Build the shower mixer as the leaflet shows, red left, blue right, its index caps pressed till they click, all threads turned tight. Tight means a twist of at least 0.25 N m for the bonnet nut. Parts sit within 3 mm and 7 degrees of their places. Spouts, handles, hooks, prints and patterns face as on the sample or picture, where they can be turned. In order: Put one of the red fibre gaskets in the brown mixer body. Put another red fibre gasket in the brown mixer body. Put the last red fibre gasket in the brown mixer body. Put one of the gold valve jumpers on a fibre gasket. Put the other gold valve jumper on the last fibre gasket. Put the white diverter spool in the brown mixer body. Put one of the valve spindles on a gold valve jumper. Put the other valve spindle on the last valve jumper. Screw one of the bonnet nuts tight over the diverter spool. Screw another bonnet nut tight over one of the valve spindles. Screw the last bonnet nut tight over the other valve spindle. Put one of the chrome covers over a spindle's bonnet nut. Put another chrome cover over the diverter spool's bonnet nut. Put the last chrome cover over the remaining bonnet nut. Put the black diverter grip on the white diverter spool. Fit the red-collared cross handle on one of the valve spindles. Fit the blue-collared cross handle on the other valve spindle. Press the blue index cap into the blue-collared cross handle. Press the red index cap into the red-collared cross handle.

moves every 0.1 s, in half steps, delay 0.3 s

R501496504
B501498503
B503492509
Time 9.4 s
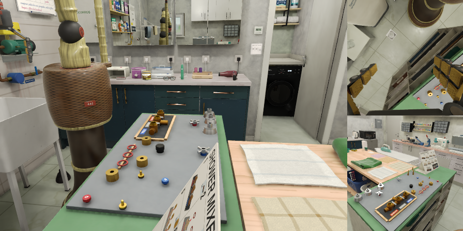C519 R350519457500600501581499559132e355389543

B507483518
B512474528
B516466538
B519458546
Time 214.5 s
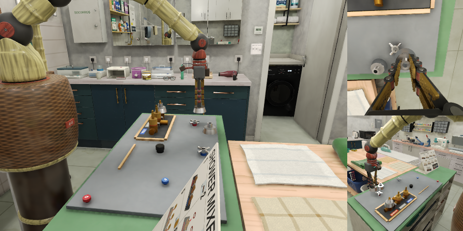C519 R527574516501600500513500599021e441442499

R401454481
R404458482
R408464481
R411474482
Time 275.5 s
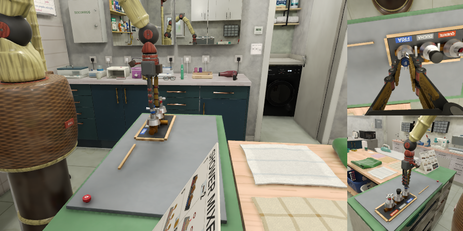C519 R475566486500600500522500598020e413411484

hold
hold
hold
hold
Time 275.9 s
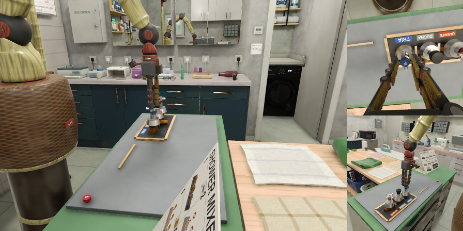C519 R475566486500600500522500598033e413411484

R498496497
R497496495
R497496495
hold
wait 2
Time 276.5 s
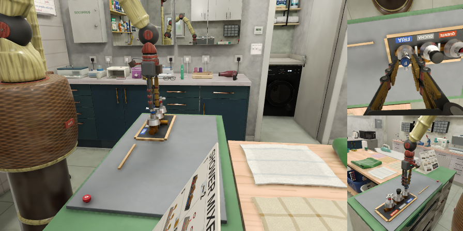C519 R475566486500600500522500598033e413411483

R498492501
R498488504500500500467
R499484505
R498486504
hold
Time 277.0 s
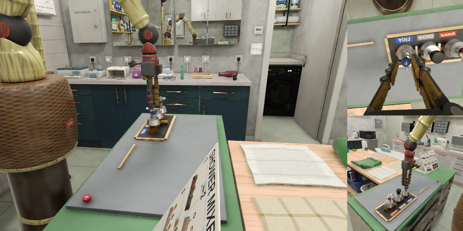C519 R475566486500600500522500598033e413410483

R497496499
hold
hold
hold
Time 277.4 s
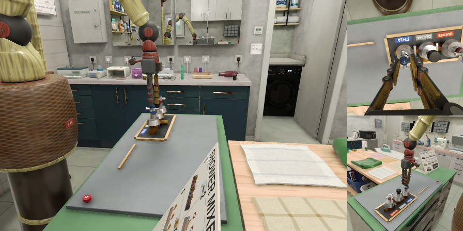C519 R475564487500600500522500598022e412409484

hold
R496498500
R497500502
R497502502
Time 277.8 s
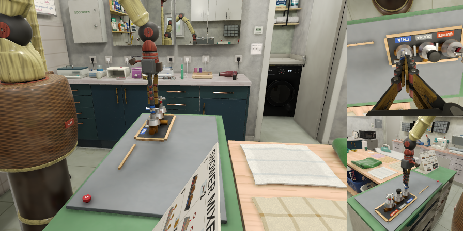C519 R475564487500600500522500598000e412409484

R497502499
hold
R498500497
hold
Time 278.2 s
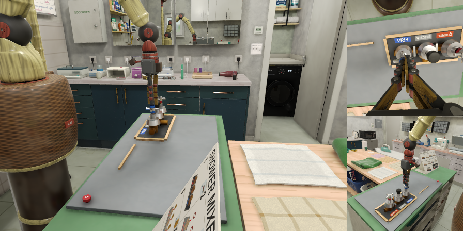C519 R475564487500600500522500598000e412410484

R497500499
hold
hold
R496502498
